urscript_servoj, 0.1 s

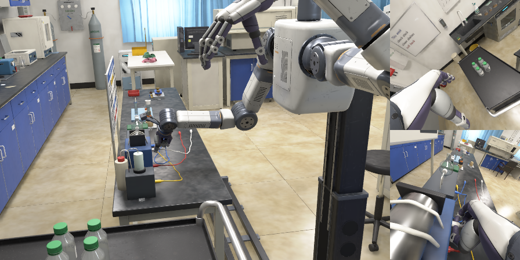R joints 14 20 -9 85 -19 -89 111, 544 -427 88, 33 -6 -94, -17 -99 0, 0, tips 15 36 106, 18 57 108, 7 45 63, -10 43 56, -22 42 51. L joints -4 90 53 115 95 -101 25, 379 435 605, 0 0 -100, -100 0 0, 96, tips 15 12 123, 21 -106 124, 4 -106 125, -13 -107 122, -28 -104 102. Torso joints 907. Base. Camera 555 1208 725, -11 -94 -32, -99 13 -3
servoj([0.2443, 0.3495, -0.1495, 1.4763, -0.3326, -1.5576, 1.9314]) # right
rq_move(255) # right
set_thumb([0.015, 0.036, 0.106]) # right
set_index([0.018, 0.057, 0.108]) # right
set_middle([0.007, 0.045, 0.063]) # right
set_ring([-0.010, 0.043, 0.056]) # right
set_little([-0.022, 0.042, 0.051]) # right
servoj([-0.0670, 1.5729, 0.9257, 2.0018, 1.6618, -1.7639, 0.4404]) # left
rq_move(0) # left
set_thumb([0.015, 0.012, 0.123]) # left
set_index([0.021, -0.106, 0.124]) # left
set_middle([0.004, -0.106, 0.125]) # left
set_ring([-0.013, -0.107, 0.122]) # left
set_little([-0.028, -0.104, 0.102]) # left
set_torso([0.907])
set_base([0.000, 0.000, 0.0000])

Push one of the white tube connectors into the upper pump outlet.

servoj([0.3609, 0.2839, -0.1419, 1.3261, -0.4022, -1.6183, 2.0281]) # right
rq_move(254) # right
set_thumb([0.023, 0.064, 0.085]) # right
set_index([0.026, 0.030, 0.085]) # right
set_little([-0.021, 0.041, 0.051]) # right
set_base([0.000, 0.000, 0.0005])
